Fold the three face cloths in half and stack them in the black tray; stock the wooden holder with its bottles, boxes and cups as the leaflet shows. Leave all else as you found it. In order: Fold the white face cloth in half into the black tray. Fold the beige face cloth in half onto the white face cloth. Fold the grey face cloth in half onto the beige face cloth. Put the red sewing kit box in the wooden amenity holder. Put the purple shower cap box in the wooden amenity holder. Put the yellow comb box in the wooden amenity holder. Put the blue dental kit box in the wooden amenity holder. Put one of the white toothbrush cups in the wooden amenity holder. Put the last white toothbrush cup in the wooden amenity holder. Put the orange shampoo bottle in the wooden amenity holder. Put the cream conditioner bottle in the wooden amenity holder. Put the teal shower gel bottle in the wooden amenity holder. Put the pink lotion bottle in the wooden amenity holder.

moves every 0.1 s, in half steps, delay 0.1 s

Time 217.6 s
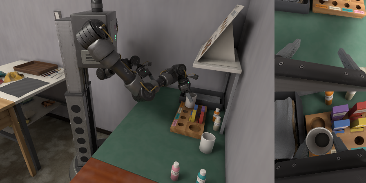C528 R596647504547587484469500405061e512610463 L528641539555575464445500416110e436633585

R557506481
R558506477
R538504485
hold
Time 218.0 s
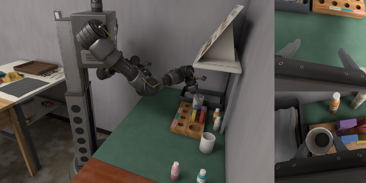C528 R607648500547587485469500405061e516605466 L528641539555575464445500416110e436633585

hold
hold
hold
hold
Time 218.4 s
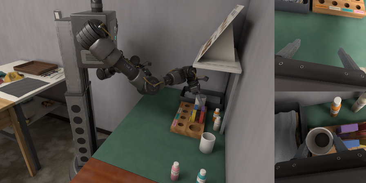C528 R607648500547587485469500405061e516605466 L528641539555575464445500416110e436633584

hold
R501502498
hold
R500502500
R500504500
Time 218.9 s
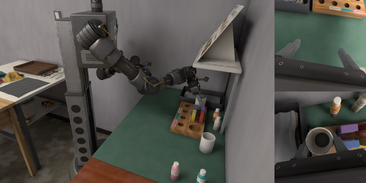C528 R607648500547587485469500405061e516605466 L528641539555575464445500416110e436633584

R500506500
R500506500
R500506500
R500506500
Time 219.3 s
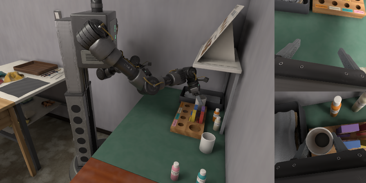C528 R607650500547587485469500405061e516605467 L528641539555575464445500416110e436633584

R500506500
R499506502
R497508500
R498508499
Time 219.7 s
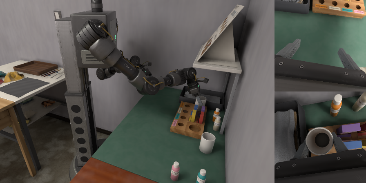C528 R607651500547587485469500405061e516605467 L528641539555575464445500416110e436633584

R501508498
R500508500
R499510502
R499510502
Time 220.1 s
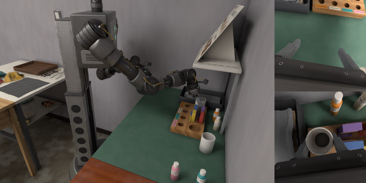C528 R607653500547587485469500405061e515606467 L528641539555575464445500416110e436633584

R500510500
R500510500
hold
R500500500
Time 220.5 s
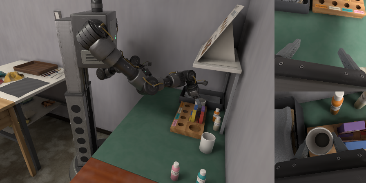C528 R607655500547587484469500405061e515606467 L528641539555575464445500416110e436633584

hold
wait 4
R500500500500500500510
R500500500500500500508
hold
